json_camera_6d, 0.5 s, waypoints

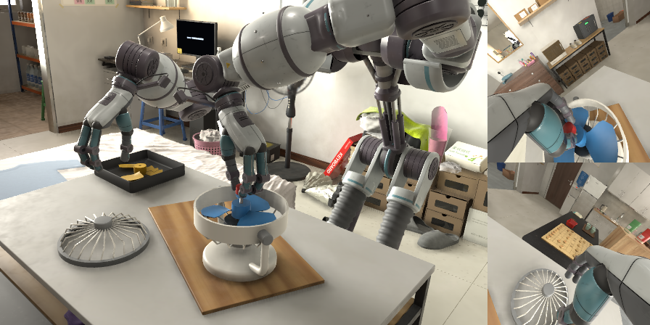R -325 -9 1080, -3 94 35, -64 25 -73, 62, tips 21 17 153, 34 99 155, 9 99 154. L -4 51 961, -2 94 35, -66 -28 70, 16, tips 21 -38 152, 33 -75 154, 9 -75 154. Camera 586, 3 -93 -36
{"right": {"position": [-0.325, -0.009, 1.080], "rotation": [0.772, 0.241, -0.588, -0.635, 0.253, -0.730], "gripper": 0.062, "thumb": [0.021, 0.017, 0.153], "index": [0.034, 0.099, 0.155], "middle": [0.009, 0.099, 0.154]}, "left": {"position": [-0.004, 0.051, 0.961], "rotation": [-0.754, 0.214, -0.621, -0.657, -0.278, 0.701], "gripper": 0.016, "thumb": [0.021, -0.038, 0.152], "index": [0.033, -0.075, 0.154], "middle": [0.009, -0.075, 0.154]}}

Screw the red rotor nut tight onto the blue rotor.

{"right": {"position": [-0.325, -0.008, 1.080], "rotation": [0.772, 0.241, -0.588, -0.635, 0.254, -0.730], "gripper": 0.062, "thumb": [0.022, 0.016, 0.153], "index": [0.034, 0.099, 0.155], "middle": [0.009, 0.099, 0.154]}, "left": {"position": [-0.007, 0.056, 0.963], "rotation": [-0.754, 0.214, -0.621, -0.656, -0.279, 0.701], "gripper": 0.001, "thumb": [0.022, -0.058, 0.146], "index": [0.031, -0.064, 0.150], "middle": [0.009, -0.065, 0.150]}}
